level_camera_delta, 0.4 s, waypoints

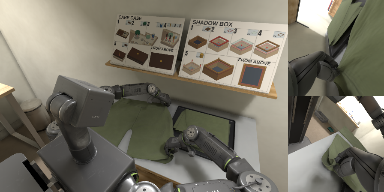R 114 747 491, 0 100 1, -95 0 31, 0, tips 11 43 100, 19 49 105, 4 51 105, -11 45 103, -24 46 92. L 127 757 884, 12 95 30, -97 5 24, 0, tips 13 -38 102, 18 -51 105, 4 -49 105, -11 -44 103, -23 -45 92. Base. Camera 782, -2 60 80, 100 3 0

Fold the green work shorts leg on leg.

R491453503499499500500t507528479i497476488m500487494r500499500l500499500 L492475499510500496500t502484493i499514495m500506497r500501500l500500500 B500500500
